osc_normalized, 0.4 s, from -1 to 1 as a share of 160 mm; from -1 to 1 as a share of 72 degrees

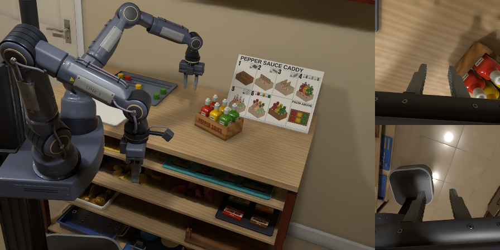R 350 -331 242, 0 0 -100, 0 -100 0, 40. L 512 470 159, 0 0 -100, 97 -23 0, 36. Base. Camera 453 -1266 962, 3 86 -50, 100 1 7

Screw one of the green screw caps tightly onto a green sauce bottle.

[0.000, 0.000, 0.000, 0.000, 0.000, 0.000, 0.27, -0.278, 0.259, -0.083, 0.000, 0.001, 0.394, 0.29, 0.000, 0.000, 0.000]
